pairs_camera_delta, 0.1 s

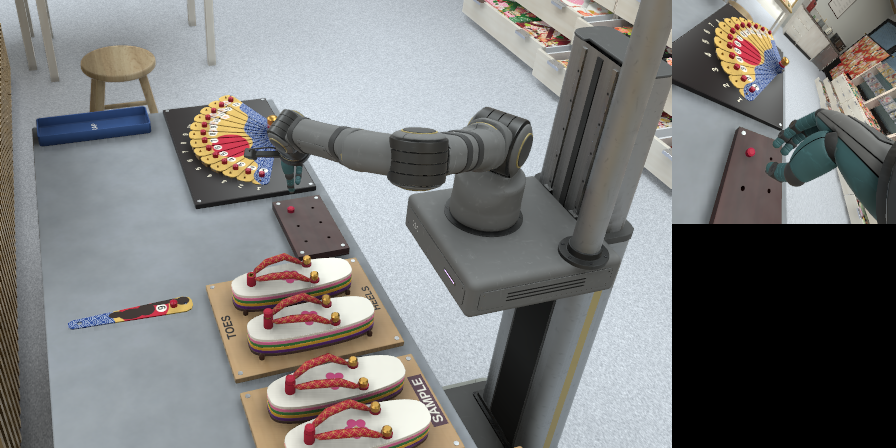R -90 -84 1591, -4 79 61, 14 -60 79, 19, tips 12 24 104, 20 55 106, 5 55 105. Base. Camera 984, 5 -80 -60

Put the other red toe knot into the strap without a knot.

position x=-8 y=+16 z=+48 rotation rx=+0.0 ry=+2.3 rz=+2.3 grip=+1 thumb thumb_x=+0 thumb_y=+0 thumb_z=+0 index index_x=+0 index_y=+1 index_z=+0 | base forward=+0 left=+0 turn_left=+0.0
